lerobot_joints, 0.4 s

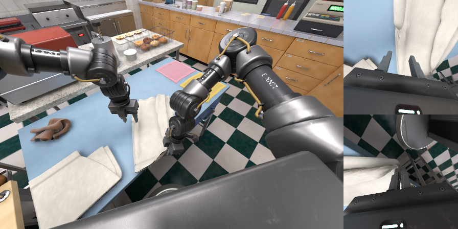R joints 99 12 -120 133 -46 -14 111, 322 -55 876, -8 27 -96, -100 -1 8, 5. L joints 110 11 -117 104 -64 14 -13, 497 97 959, 0 0 -100, -25 -97 0, 47. Torso joints 733. Base. Head -14 52. Camera 123 -19 1422, 60 -15 -78, -25 -97 0
{"right_j1.pos": 98.6, "right_j2.pos": 12.5, "right_j3.pos": -120.4, "right_j4.pos": 132.8, "right_j5.pos": -45.9, "right_j6.pos": -14.3, "right_j7.pos": 111.3, "right_grip.pos": 5, "left_j1.pos": 110.2, "left_j2.pos": 11.3, "left_j3.pos": -116.5, "left_j4.pos": 104.2, "left_j5.pos": -63.6, "left_j6.pos": 13.9, "left_j7.pos": -12.8, "left_grip.pos": 42, "t1.pos": 732.8, "forward.pos": 0.0, "left.pos": 0.0, "turn_left.pos": 0.0, "pan.pos": -14.3, "tilt.pos": 51.7}

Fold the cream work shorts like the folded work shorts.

{"right_j1.pos": 98.6, "right_j2.pos": 12.5, "right_j3.pos": -120.4, "right_j4.pos": 132.8, "right_j5.pos": -45.9, "right_j6.pos": -14.2, "right_j7.pos": 111.4, "right_grip.pos": 0, "left_j1.pos": 108.5, "left_j2.pos": 10.0, "left_j3.pos": -116.5, "left_j4.pos": 95.6, "left_j5.pos": -65.2, "left_j6.pos": 16.1, "left_j7.pos": -6.9, "left_grip.pos": 46, "t1.pos": 732.8, "forward.pos": 0.0, "left.pos": 0.0, "turn_left.pos": 0.0, "pan.pos": -14.3, "tilt.pos": 51.7}
